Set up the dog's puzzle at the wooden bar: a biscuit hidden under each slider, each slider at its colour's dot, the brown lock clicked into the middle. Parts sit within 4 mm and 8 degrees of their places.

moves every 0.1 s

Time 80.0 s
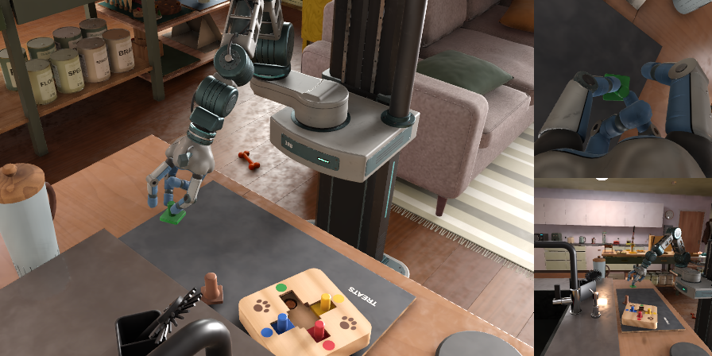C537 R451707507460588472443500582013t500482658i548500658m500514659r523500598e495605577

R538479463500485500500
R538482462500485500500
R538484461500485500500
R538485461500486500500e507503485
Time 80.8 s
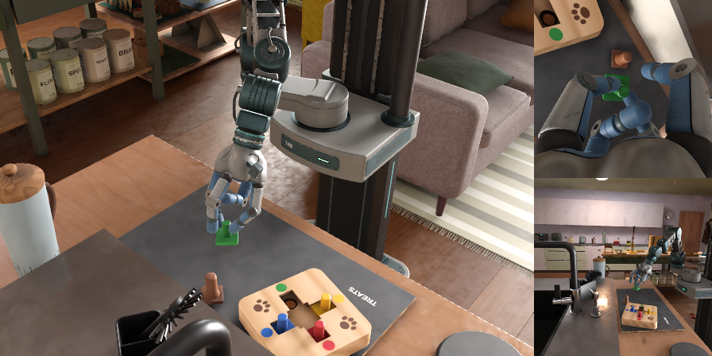C537 R483695474475588459414499551013t500482658i548500658m500514659r523500598e501606565

R540494460500485500500
R540497460499485500500
R539501460499485499500
R539505460500486499500
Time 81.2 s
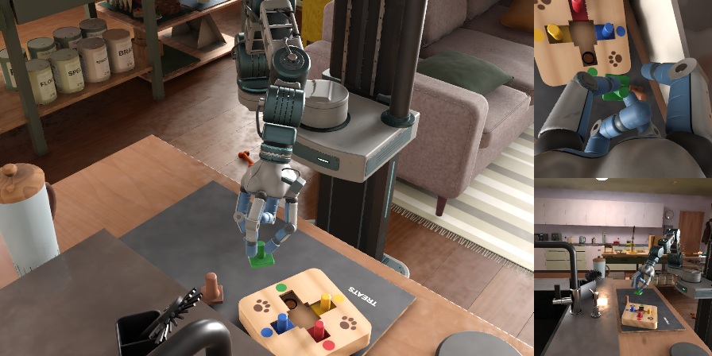C537 R500693457485588455405500531013t500482658i548500658m500514659r523500598e504610553

R539509461500486500500
R536518464499485500500e509520469
R530527470499486500500e508524471
R520530479499488500500
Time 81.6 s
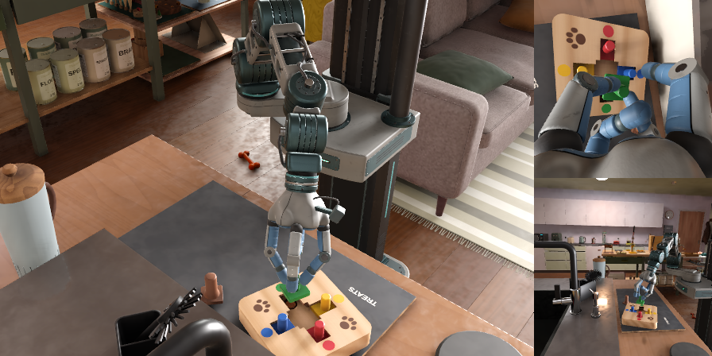C537 R515700442494588453401499511013t500482658i548500658m500514659r523500598e507618539

R510527488499491499500
R503519496499495499500
R499508500
hold
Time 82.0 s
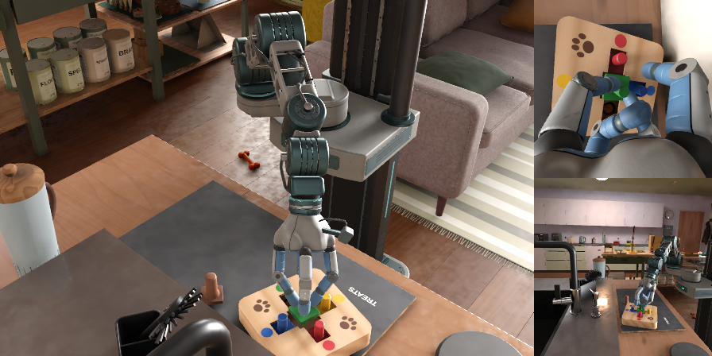C537 R518709439499588452400500503013t500482658i548500658m500514659r523500598e508622535

hold
hold
hold
R501501500500501501500
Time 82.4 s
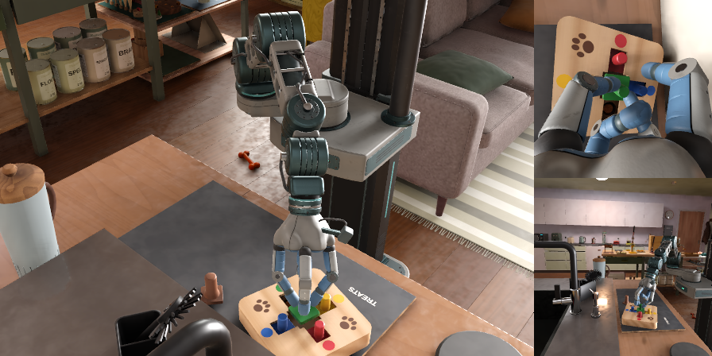C537 R518708439499588452400500503013t500482658i548500658m500514659r523500598e507622535

R501503500500502502500
R502506500500502502500
R501508500
R500510501
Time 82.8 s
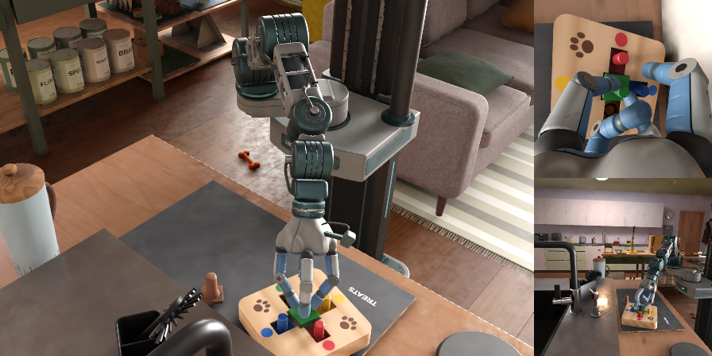C537 R519711439496588452400498505013t500482658i548500658m500514659r523500598e509623534

R499511501
R499508501
R499503502
hold
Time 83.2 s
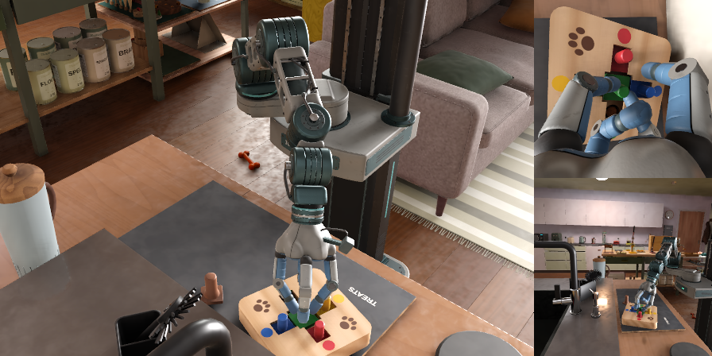C537 R518714439496588452400498505013t500482658i548500658m500514659r523500598e509624533

R500500501
hold
hold
hold
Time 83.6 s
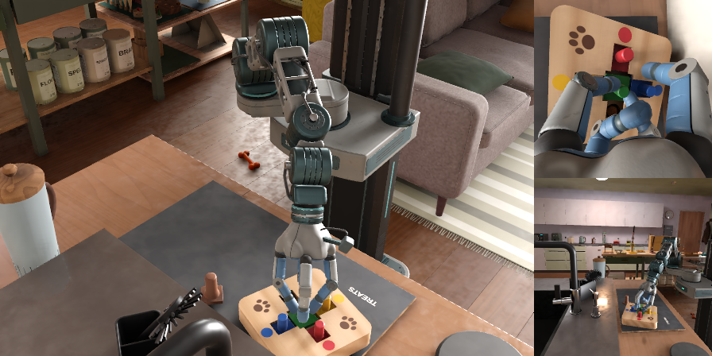C537 R518714439496588452400498505013t500482658i548500658m500514659r523500598e509624534

R500499500500501500500
R500499501500502500500
R499499504
R497500506
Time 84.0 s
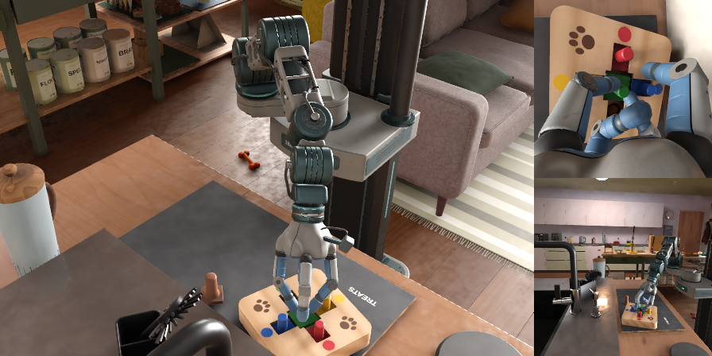C537 R518714440495588452400498507013t500482658i548500658m500514659r523500598e509623534

R493500510
R490501515
R489500519
R490499518
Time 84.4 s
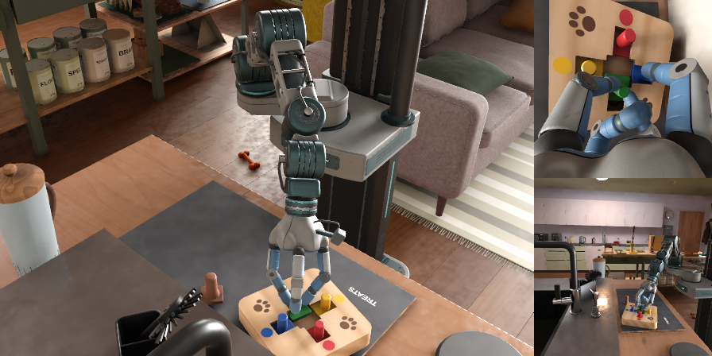C537 R515714446495587452400498507013t500482658i548500658m500514659r523500598e508621539

R492500513
R496500507
hold
R500500501
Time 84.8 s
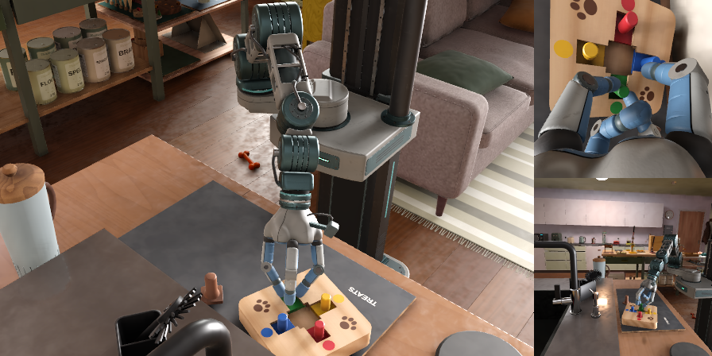C537 R513714449495587452400498507013t500482658i548500658m500514659r523500598e506619542

hold
hold
Rt500488499m500507500
Rt500490497
Rt500490497m500507500
